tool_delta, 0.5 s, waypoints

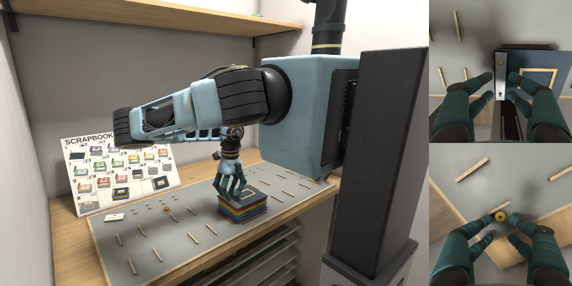R 480 463 991, 0 100 0, -11 0 99, 25, tips 19 -20 131, 19 20 131, -19 21 131, -19 -21 131. L 48 400 722, 0 100 0, 81 0 59, 24, tips 18 20 131, 19 -20 131, -19 -20 131, -19 20 131. Base. Camera 501, 0 29 96, 100 1 0

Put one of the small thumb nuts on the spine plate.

R500500507500500500499t500501499i500500500m500501500r500501500 L500501490500500500501t500500500i500500500m500500500r500500500 B500500500
